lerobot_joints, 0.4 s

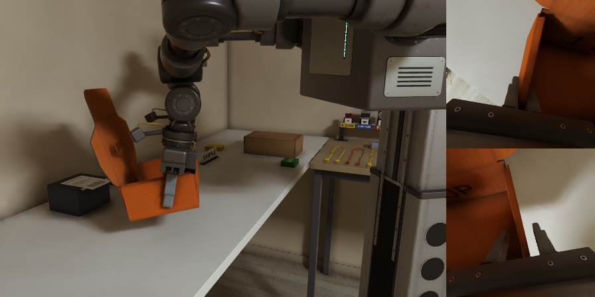R joints 92 18 -115 109 -70 -15 5, 486 -153 907, 16 -6 -98, -8 -100 5, 44. L joints 91 6 -113 99 -70 -12 -2, 503 65 908, 18 3 -98, -8 -100 -5, 9. Torso joints 800. Base. Camera 492 783 1191, -14 -96 -23, -99 15 0
{"right_j1.pos": 92.0, "right_j2.pos": 17.6, "right_j3.pos": -115.0, "right_j4.pos": 109.4, "right_j5.pos": -69.9, "right_j6.pos": -15.5, "right_j7.pos": 5.2, "right_grip.pos": 40, "left_j1.pos": 91.1, "left_j2.pos": 5.8, "left_j3.pos": -112.8, "left_j4.pos": 98.7, "left_j5.pos": -69.7, "left_j6.pos": -12.5, "left_j7.pos": -2.1, "left_grip.pos": 8, "t1.pos": 800.0, "forward.pos": 0.0, "left.pos": 0.0, "turn_left.pos": 0.0}

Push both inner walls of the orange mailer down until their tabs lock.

{"right_j1.pos": 92.1, "right_j2.pos": 17.8, "right_j3.pos": -115.0, "right_j4.pos": 110.1, "right_j5.pos": -69.9, "right_j6.pos": -15.8, "right_j7.pos": 5.5, "right_grip.pos": 40, "left_j1.pos": 91.1, "left_j2.pos": 5.9, "left_j3.pos": -112.7, "left_j4.pos": 99.3, "left_j5.pos": -69.5, "left_j6.pos": -13.0, "left_j7.pos": -2.1, "left_grip.pos": 7, "t1.pos": 800.0, "forward.pos": -0.2, "left.pos": 0.0, "turn_left.pos": 0.0}
